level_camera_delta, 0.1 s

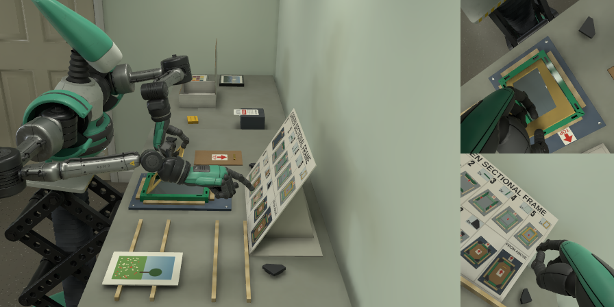R 7 597 1037, 47 88 4, 88 -47 6, 0, tips 32 78 95, 28 110 121, 5 40 64, -10 38 59, -22 38 55. L -139 617 1372, 74 66 8, 66 -75 3, 9, tips 17 -30 107, 19 -62 108, 7 -45 63, -10 -43 56, -22 -42 51. Base. Camera 760, 1 41 91, 100 -2 0

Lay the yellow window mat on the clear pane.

R500500500t500500500i499499501m500500500r500500500l501500501 L501505500500500503491t501495498i501508496m500500501r500500500l500500500 B500500500
